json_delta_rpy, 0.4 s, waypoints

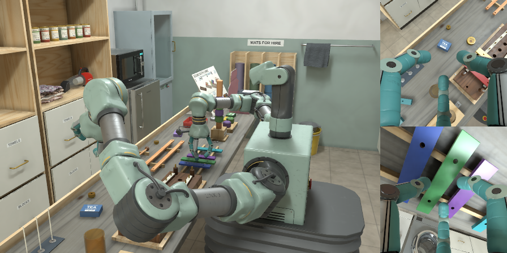R 402 -401 45, 0 0 -100, 1 -100 0, 45, tips 0 -30 146, 27 15 147, -27 16 147. L 492 248 326, 53 -53 -67, -38 -85 37, 43, tips 0 30 147, 26 -15 146, -25 -15 147. Base. Camera -67 1060 665, 31 -90 -30, -94 -33 -1

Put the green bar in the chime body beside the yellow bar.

{"right": {"position": {"x": 0.2, "y": -0.4, "z": -20.7}, "rotation": {"roll": -0.4, "pitch": 0.1, "yaw": 0.0}, "thumb": {"thumb_x": 0.0, "thumb_y": -0.5, "thumb_z": -0.1}, "index": {"index_x": 0.1, "index_y": 0.0, "index_z": -0.2}, "middle": {"middle_x": 0.3, "middle_y": -0.1, "middle_z": -0.1}}, "left": {"position": {"x": 0.0, "y": -0.3, "z": 0.0}, "rotation": {"roll": -0.1, "pitch": 0.0, "yaw": 0.0}, "thumb": {"thumb_x": 0.0, "thumb_y": 0.1, "thumb_z": 0.0}, "index": {"index_x": -0.1, "index_y": -0.5, "index_z": 0.4}, "middle": {"middle_x": -0.3, "middle_y": -0.3, "middle_z": 0.1}}, "base": {"forward": 0.1, "left": 0.1, "turn_left": 0.0}}
